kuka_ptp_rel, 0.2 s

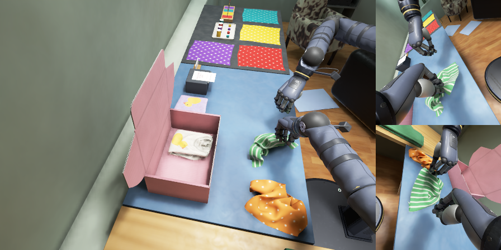R joints 76 58 -83 128 72 -55 16, 430 -113 921, 0 0 -100, 55 84 0, 0, tips 12 48 121, 22 47 124, 3 53 127, -13 51 122, -27 53 109. L joints 84 44 -91 116 92 -51 -13, 435 48 920, 0 0 -100, -15 99 0, 0, tips 15 -39 126, 22 -53 126, 5 -51 127, -13 -47 122, -28 -49 110. Torso joints 657. Base. Camera 688 649 1588, 14 -66 -73, -98 -19 -1

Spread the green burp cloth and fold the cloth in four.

R: PTP_REL {A1 0.74, A2 0.20, A3 0.64, A4 0.09, A5 1.70, A6 -0.65, A7 -0.96}
R: SET_thumb({thumb_x -0.1, thumb_y -3.5, thumb_z 1.2})
R: SET_index({index_x 0.6, index_y 2.3, index_z 0.9})
R: SET_middle({middle_x 0.5, middle_y 0.9, middle_z 1.0})
L: PTP_REL {A1 0.58, A2 0.44, A3 0.58, A4 0.65, A5 0.26, A6 -0.55, A7 1.26}
